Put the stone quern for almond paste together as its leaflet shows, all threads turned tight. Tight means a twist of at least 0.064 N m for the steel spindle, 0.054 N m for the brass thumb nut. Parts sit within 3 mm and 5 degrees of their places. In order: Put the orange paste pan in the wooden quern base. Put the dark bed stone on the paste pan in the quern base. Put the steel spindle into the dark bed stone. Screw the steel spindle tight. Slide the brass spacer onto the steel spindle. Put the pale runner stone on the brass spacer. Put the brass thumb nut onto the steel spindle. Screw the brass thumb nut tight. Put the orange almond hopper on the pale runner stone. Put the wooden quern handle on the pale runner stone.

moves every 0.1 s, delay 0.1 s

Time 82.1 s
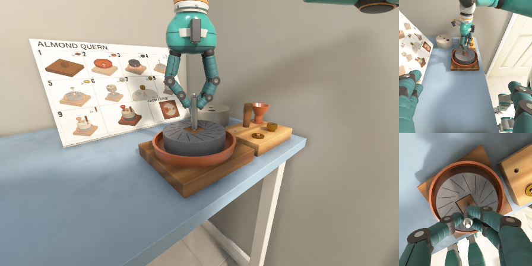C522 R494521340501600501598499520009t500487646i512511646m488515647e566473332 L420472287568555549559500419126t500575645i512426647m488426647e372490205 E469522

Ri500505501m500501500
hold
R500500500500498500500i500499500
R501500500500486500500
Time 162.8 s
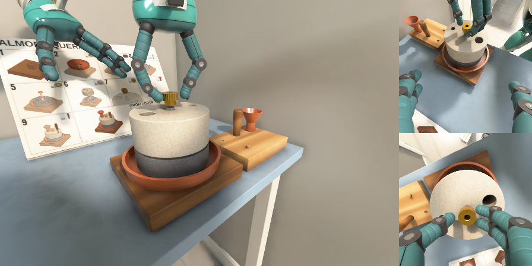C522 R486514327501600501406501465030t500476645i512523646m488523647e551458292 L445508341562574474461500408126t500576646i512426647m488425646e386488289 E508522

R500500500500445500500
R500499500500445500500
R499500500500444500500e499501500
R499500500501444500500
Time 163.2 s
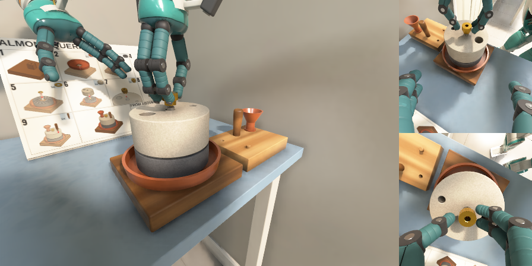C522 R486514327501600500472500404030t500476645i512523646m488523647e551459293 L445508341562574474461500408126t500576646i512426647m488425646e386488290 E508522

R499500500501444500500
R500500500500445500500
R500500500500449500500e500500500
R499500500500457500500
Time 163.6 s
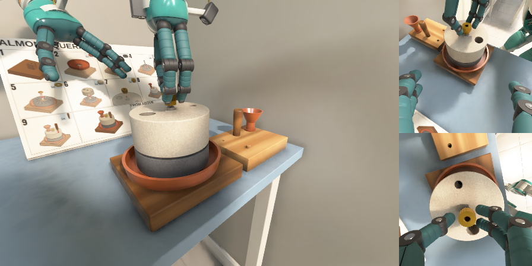C522 R485514327500600500551500414030t500476645i512523646m488523647e551460293 L445508341562574474461500408126t500576646i512426647m488425646e386488290 E508522

R499500500500471500500t500505500i500496500m500495500
R500501499500487500500
Rt500505500i500496500m500495500
Rt500505500i500496500m500495500
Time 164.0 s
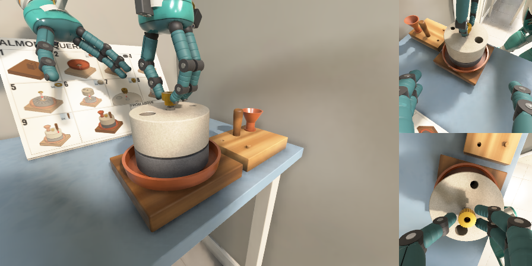C522 R485515327501600500583500445025t500479645i512521646m488521647e551461293 L445508341562574474461500408126t500576646i512426647m488425646e386488290 E508522

R500500501500500500500t500501500i500496500m500499500
Rt500499500i500496500
R500500500t500501499i500501500m500498499
Rt500506498i500498499m500494498
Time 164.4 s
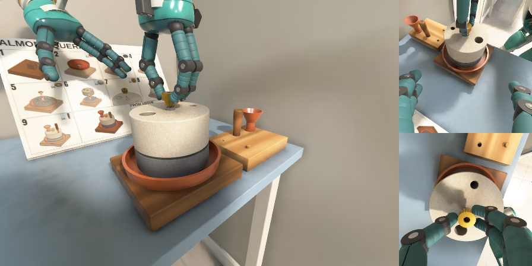C522 R485514327501600500584500445021t500480646i512517647m488519647e551461293 L445508341562574474461500408126t500576646i512426647m488425646e386488290 E508522

Rt500510497i500495498m500492498
Ri500494498
R500500500500508500500
R500500500500522500500
R500500501500536500500
R500500501500547500500e500496500
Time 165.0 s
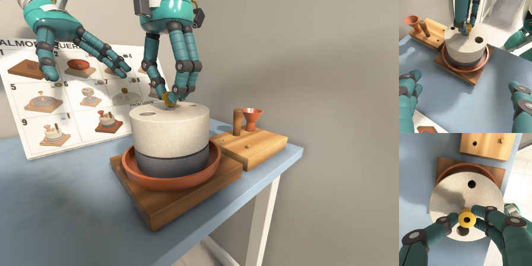C522 R485515327500600500575500433018t500482645i512517646m488519647e551461293 L445508341562574474461500408126t500576646i512426647m488425646e386488290 E508522

R501500501500553500500m500491497
R501500501500555500500t500508497i500494498m500490497
R500500501500555500500t500509497i500493498e500496499
R501500501500556500500t500510496i500492497m500489496
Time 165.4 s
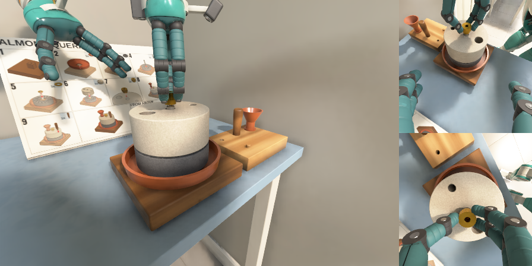C522 R486514327501600500509500400018t500483645i512517646m488519647e551459293 L445507341562574474461500408126t500576646i512426647m488425646e386488290 E508522

R501500501500556500500
R500500501500556500500
R500500501500555500500e501494499
R501500501500555500500
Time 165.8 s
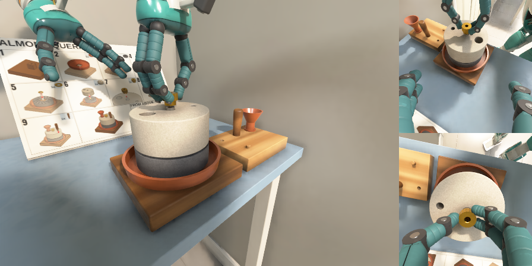C522 R486515327501600500433500426018t500483645i512517646m488518647e551459293 L445508341562574474461500408126t500576646i512426647m488425646e386488290 E508522

R501500502500556500500
R501500502500556500500
R501500502501556500500e499495500
R501500502501556500500
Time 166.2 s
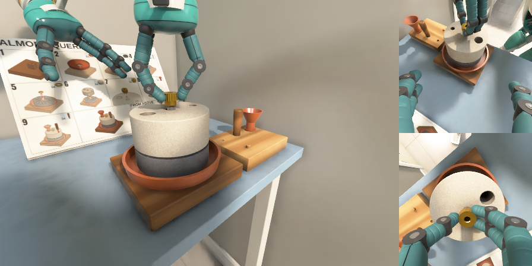C522 R486515326501600500400501499018t500483645i512517646m488518647e552457293 L445508341562574474461500408126t500576646i512426647m488425646e386488290 E508522

R501500502500556500500
R501500502500556500500e500494499
R501500502500556500500
R501500501500556500500
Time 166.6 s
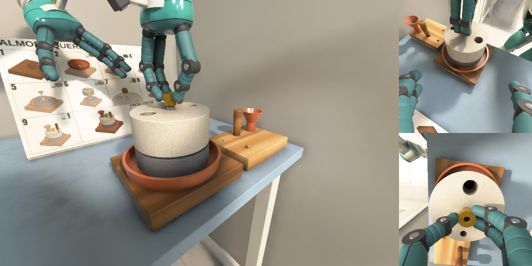C522 R486515326501600500431501573018t500482645i512516646m488518646e552455292 L445508341562574474461500408126t500576646i512426647m488425646e386488290 E508522

R501500501500556500500e499494499
R501500501500556499500
R501500501500556499500
R501500501500556500500e499493499
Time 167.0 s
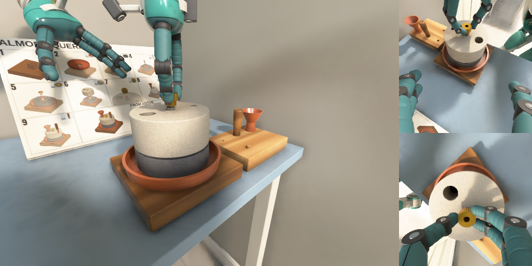C522 R485515326501600500507500600018t500482645i512516646m488517646e551453292 L445508341562574474461500408126t500576646i512426647m488425646e386488290 E508522

R501500501500556500500
R501500501500556500500i500494498m500491497
R501500501500555500500
R501500501500555500500e498491498
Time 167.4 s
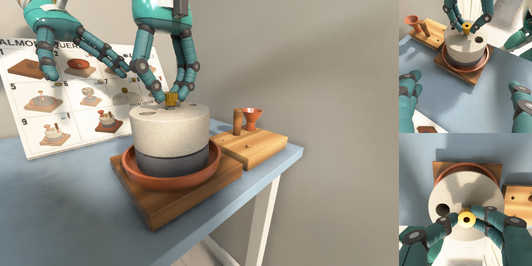C522 R485515326500600500572500570018t500482645i512516646m488517646e550451291 L445508341562574474461500408126t500576646i512426647m488425646e386488290 E508522

R501500500500551500500
R501500500500543500500
R501500500500530500500
R500500500500514499500
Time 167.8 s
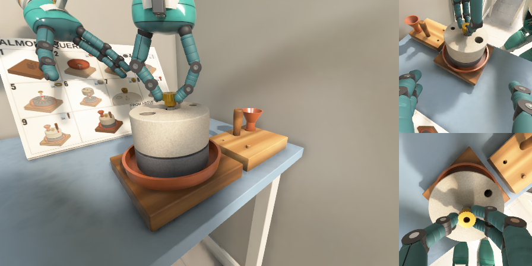C522 R485515326500600500600500500018t500482645i512516646m488517646e550448291 L445508341562574474461500408126t500576646i512426647m488425646e386488290 E508522

hold
Rt500509497i500495499m500492498
Rt500508497i500497499m500494498
Rt500504499i500498500m500497499
Rt500501500i500499500m500499500
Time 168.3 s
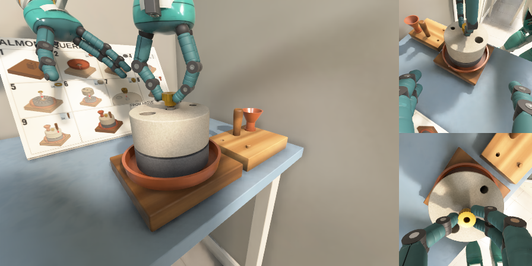C522 R485515326501600500598499481019t500481646i512517646m488519647e549448291 L445508341562574474461500408126t500576646i512426647m488425646e386488290 E508522

Rt500499500i500501500m500501500
Rt500497500i500503500m500502500
Rt500496500i500504500m500504500
Ri500504500
Rt500497500m500503500
Ri500502500
Ri500502500
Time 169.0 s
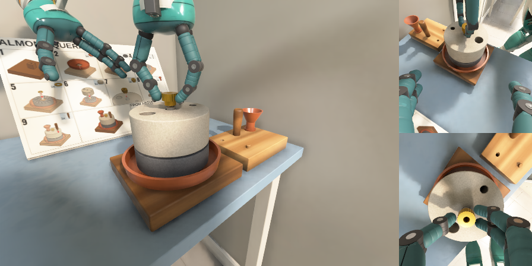C522 R485515326501600500598499481029t500476646i512521646m488523647e549448291 L445508341562574474461500408126t500576646i512426647m488425646e386488290 E508522

hold
R501500500500492500500
R501500500500478500500i500501500
R501500499500464500500e503504501
R501500499500453500500
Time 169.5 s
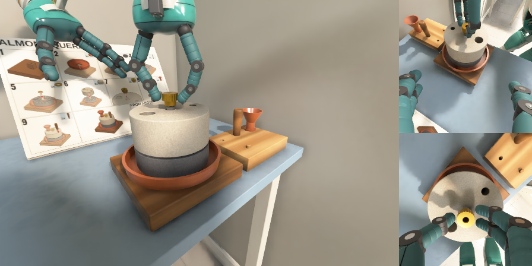C522 R485515326501600500599499490030t500476646i512523646m488523647e550449291 L445508341562574474461500408126t500576646i512426647m488425646e386488290 E508522

R501500500500447500500e503505501
R500500500499445500500
R500500500500445500500
R501501500500444500500e502505501
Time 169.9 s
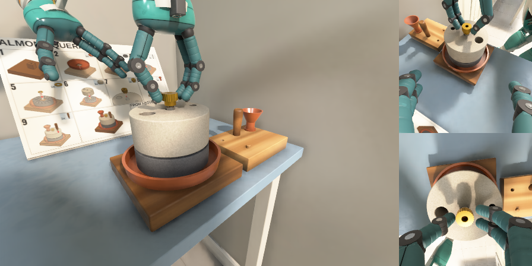C522 R486515326501600500576499565030t500476646i512523646m488523647e550451291 L445508341562574474461500408126t500576646i512426647m488425646e386488290 E508522

R501500500500444500500
R501499500500445500500
R500500500500445500500e501504501
R500500501500444500500
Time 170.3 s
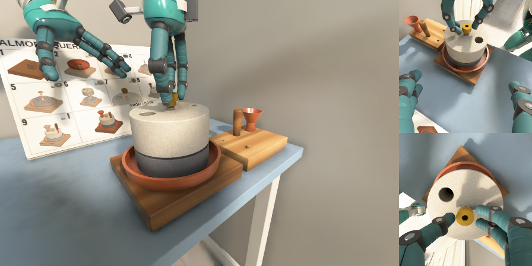C522 R486515326501600500504500600030t500476646i512523646m488523647e551454292 L445508341562574474461500408126t500576646i512426647m488425646e386488290 E508522

R500500501500444500500
R501500501500445500500e499504501
R500500500500445500500
R500500500500445500500
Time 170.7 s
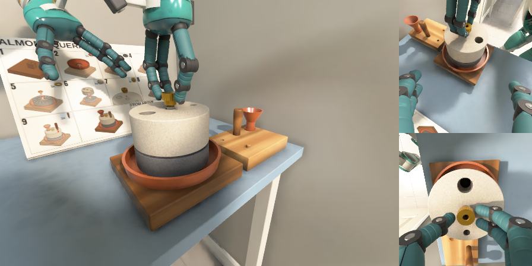C522 R486515326501600500429501570030t500476646i512523646m488523647e552455292 L445507341562574474461500408126t500576646i512426647m488425646e386488290 E508522

R500501500500445500500e500504501
R499500501500444500500
R499499501500444500500
R499500500500444500500e499502500
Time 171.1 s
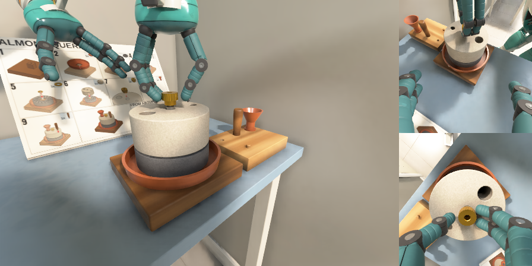C522 R486515327501600500400501506030t500476646i512523646m488523647e552457292 L445508341562574474461500408126t500576646i512426647m488425646e386488290 E508522

R500500500501445500500
R500500500501445500500
R500501500500445500500e499504501
R499500500500444500500
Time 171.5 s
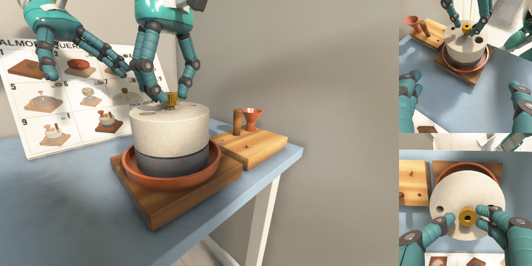C522 R486515327500600501436501424030t500476646i512523646m488523647e552459293 L445508341562574474461500408126t500576646i512426647m488425646e386488290 E508522

R499500500500444500500
R499500500500445500500e499500500
R500500500500445500500
R500499500501445500500
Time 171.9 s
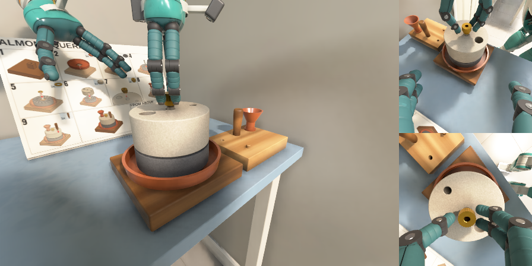C522 R485515327500600500503500400030t500476646i512523646m488523647e551460293 L445508341562574474461500408126t500576646i512426647m488425646e386488290 E508522

R499500500501449500500
R499500500500457500500e499500500
R500500500500470500500t500505500i500495500m500494500
R500500500500486500500
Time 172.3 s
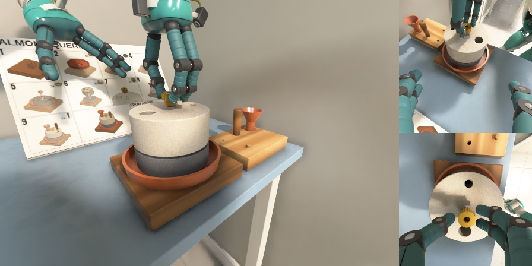C522 R485514327500600500576500436030t500476646i512523646m488523647e551460293 L445507341562574474461500408126t500576646i512426647m488425646e386488290 E508522

Rt500505500m500494500
Rt500505500i500495500m500499500
Rt500501500i500496500
Ri500495500
